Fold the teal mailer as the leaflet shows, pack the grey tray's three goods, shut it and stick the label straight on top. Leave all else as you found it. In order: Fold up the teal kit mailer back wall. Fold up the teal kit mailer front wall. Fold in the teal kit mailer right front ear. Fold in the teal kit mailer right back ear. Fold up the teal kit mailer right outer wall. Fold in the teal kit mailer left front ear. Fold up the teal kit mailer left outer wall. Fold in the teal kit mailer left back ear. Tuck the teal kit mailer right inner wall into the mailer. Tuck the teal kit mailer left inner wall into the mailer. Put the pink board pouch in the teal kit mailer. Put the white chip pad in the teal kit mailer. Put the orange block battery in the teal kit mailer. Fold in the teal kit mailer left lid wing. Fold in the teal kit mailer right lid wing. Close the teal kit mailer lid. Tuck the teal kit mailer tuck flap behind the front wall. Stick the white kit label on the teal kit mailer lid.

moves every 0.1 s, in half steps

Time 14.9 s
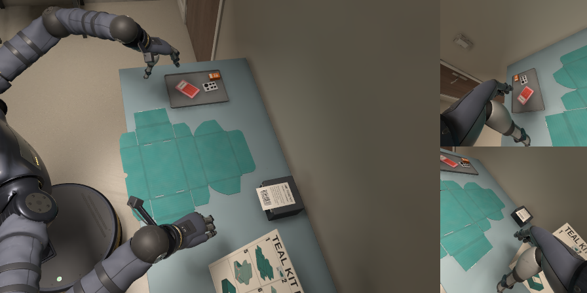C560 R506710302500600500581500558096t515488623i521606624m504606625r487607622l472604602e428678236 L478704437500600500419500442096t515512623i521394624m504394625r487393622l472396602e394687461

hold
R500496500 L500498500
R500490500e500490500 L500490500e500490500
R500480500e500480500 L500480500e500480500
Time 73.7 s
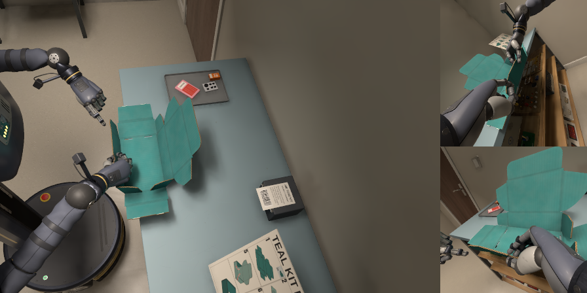C560 R446741370476564572595500532004t515535624i521553625m504555625r488558621l472554609e390724261 L422746415534593485435534568000t533422595i528390621m506460564r490462559l478462555e315709430

Rt501516495i499494497m500496498r500499500
Rt503527489i499489494m501493497r500498499l500498499
Rt504531485i499486493m501491496r500497499l500497499
Ri499485493
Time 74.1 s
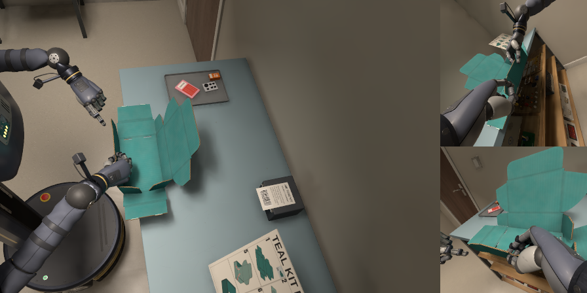C560 R446741370476564572595500532000t517540623i525552625m505554625r488556620l472553609e390724261 L422746415534593485435534568000t533422595i528390621m506460564r490462559l478462555e315709430

Rt503528486i497484492m500490495
Rr500499500
Rm500491496l501498499
Rr500499500
hold
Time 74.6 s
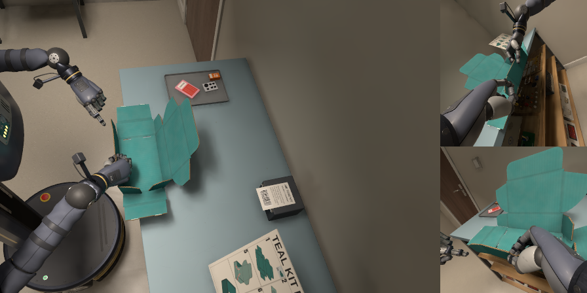C560 R446741370476564573595500532000t515540623i517552624m504553625r488555620l472552609e390724261 L422746415534593485435534568000t533422595i528390621m506460564r490462559l478462555e315709430

R502502500
R510502502
R517502504i503483492m501491495r500498500l500499500
R521502505
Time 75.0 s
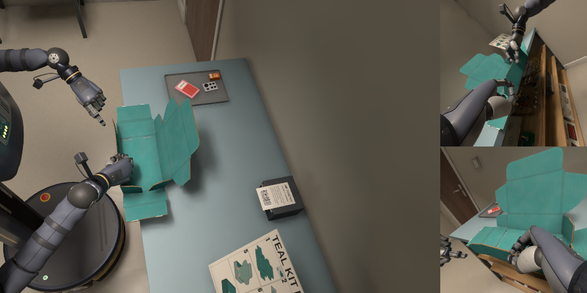C560 R448741371476564573595500532000t515540623i517552624m504552625r488554620l473551608e392725261 L422746415534593485435534568000t533422595i528390621m506460564r490462559l478462555e315709430

R519502499
R515502483
R512502470500498500500t503528487i502483492r501498500
R509502463
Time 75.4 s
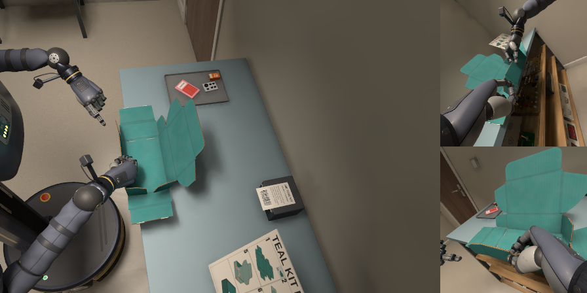C560 R451741368475564572595500532000t515540623i519552624m504552625r488553621l473551609e396723258 L422746415534593485435534568000t533422595i528390621m506460564r490462559l478462555e315709430

R509500463
R509500465500498500500t502528486i498484492r500497499
R507500471
Rt501528486i496485493
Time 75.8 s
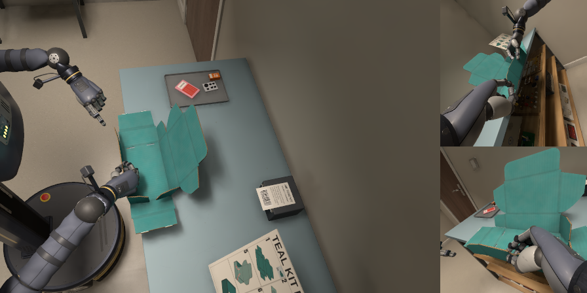C560 R453741360474565572594500534000t517539624i527551624m504552624r488552621l473551609e398718251 L422746415534593485435534568000t533422595i528390621m506460564r490462559l478462555e315709430

R501500496t500529485i493488494m500493496l500499500
hold
Ri495486493l501499500
Rt502528486i497484492m501492496r500496498l502498499
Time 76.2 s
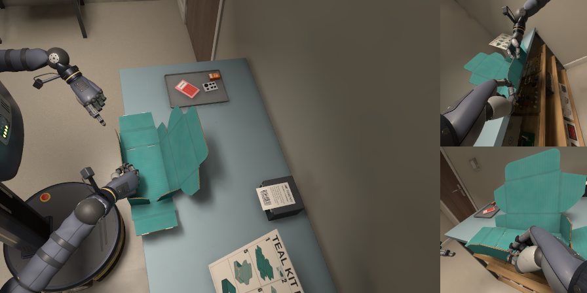C560 R453741360474565572594500534000t516540623i524552625m503553625r488553621l472551609e398718250 L422746415534593485435534568000t533422595i528390621m506460564r490462559l478462555e315709430

L503502497
L512512478502496499500
L521524458505492495500
L524528448506490493500
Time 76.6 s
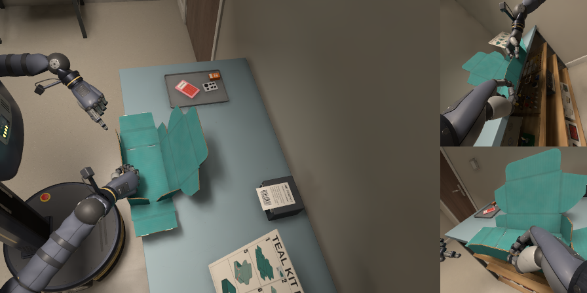C560 R453741360474564572594500534000t515540623i519552624m504553624r487552621l473551609e398718250 L424749411535593488434534567000t533422595i528390621m506460564r490462559l478462555e316712425

L524528453506490493500
L528518480499496496500
Rt502528486l501500500 L531508508493502496500e529520509
L533506523491504496500
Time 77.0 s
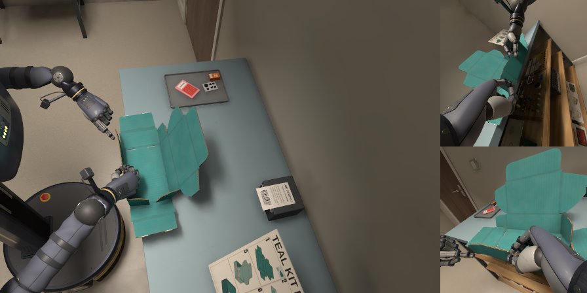C560 R453741360474564572594499534000t515540623i518552624m504553624r487552621l473551609e398718250 L429753405539592490433536565000t533422595i528390621m506460564r490462559l478462555e319716420

L535506523490504498500
L535504515489508503500
L537500507490512508500
L538500504489514510500
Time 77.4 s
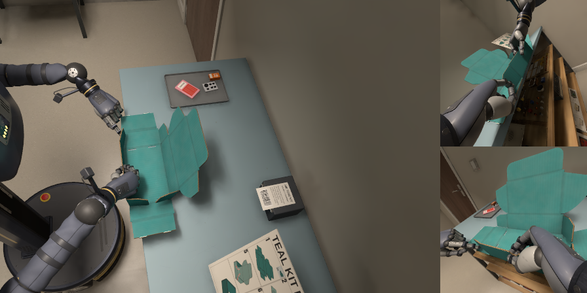C560 R453741360475564572594500534000t515540623i518552624m504552624r487552621l474551609e398718250 L438754409537591480436541566000t533422595i529391621m506460564r490462559l478462555e329720428

L539500502489514512500
L547500493491516510500i500499500
Rt501527486i501483492r501498499l499500500 L557500479494518509500
L556498465497520505500i500498500
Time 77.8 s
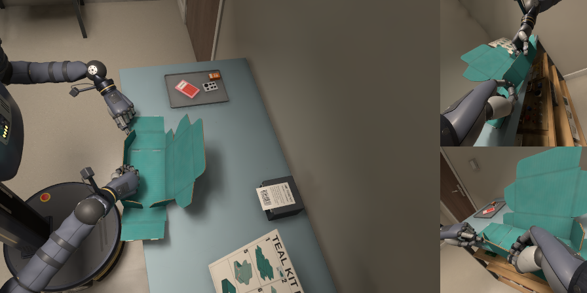C560 R453741360475564572594500533000t516540623i520553625m504552624r488550620l474551609e398718250 L448754407527591469442541570000t533422595i529392622m506460564r490462559l478462555e345724435

L546498456500522502500i500497499
Ri498485493m501494497 L534500449500528500500e569512497
L524500446500534500500i501497499
L509500447500536500500i501497499
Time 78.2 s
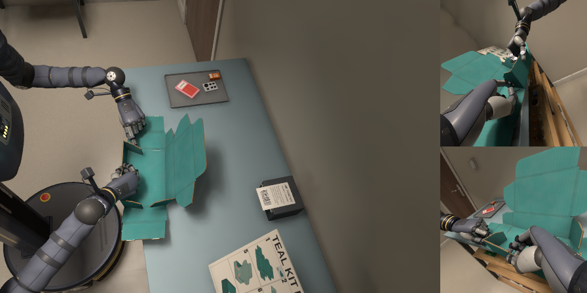C560 R453741360475564572594500533000t517539624i524552625m504551624r488550620l473551609e398718250 L456754396519591464457541581000t533422595i528391622m506460564r490462559l478462555e361726436

Rt499529486i496487494r500500501 L498502452500534500500i501497499
L495500472500520500500
L498498493500504500500
Rt499528486i497485493r500497499 L501500521500486500500
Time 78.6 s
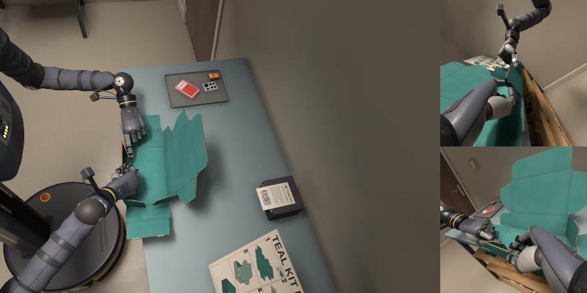C560 R453741360474564572594500533000t516540623i523552625m505552624r488551621l473551609e398718250 L455754390513592462470540587000t533422595i529389621m506460564r490462559l478462555e367727436

L501500544498470500500
L491498553498464500500
L475500556500462500500i501500500
L458500558502466500500i500501500e415488493
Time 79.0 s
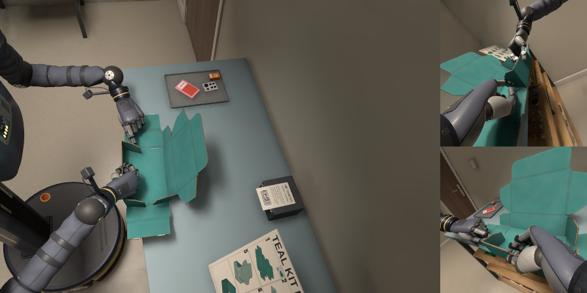C560 R453741360474564572594500533000t517539624i524552625m505552624r488550621l473551609e398718250 L453754400522591466450541576000t533422595i529388621m506460564r490462559l478462555e355726436

L450500559502476500500i500502500e422484497
Ri495486494r501496498 L483500560500498500500
L526498558500520500500
L551496558500532500500
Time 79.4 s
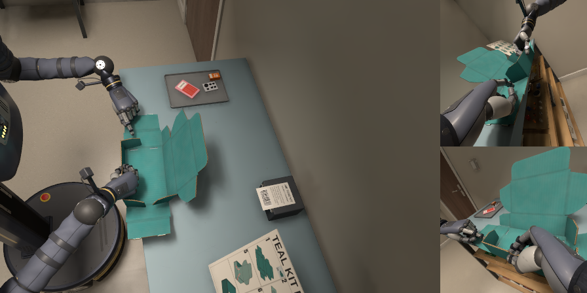C560 R453741360475564572594499534000t515540623i519552625m505552624r488550621l473551609e398718250 L450753413524591467447541575000t533422595i529390621m506460564r490462559l478462555e351723441

Ri501484492 L554496557500534500500
L555496551500534502500
L563496545499532504500
Ri503483492 L574500533498528508500
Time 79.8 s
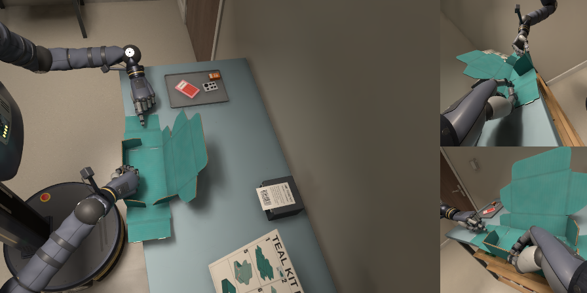C560 R453741360475564572594499534000t515540623i517552624m504552624r488550621l473551609e398718250 L462753424513591461467541585000t533422595i529390621m506460564r490462559l478462555e375719450

L584508519497522514500
L585512507496518516500
L577514497497514512500
Ri500484493m500494497 L557518477500508508500
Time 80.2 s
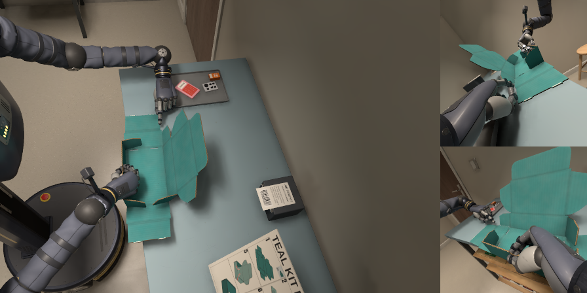C560 R453741360475564572594500534000t515540623i519552625m505552624r488550621l473551609e398718250 L479755426499590457476542588000t533422595i529390621m506460564r490462559l478462555e404710448

L532520463
Ri498486493 L501510473502496499500
Ri494489495 L475494492501494496500
L462486503501492496500
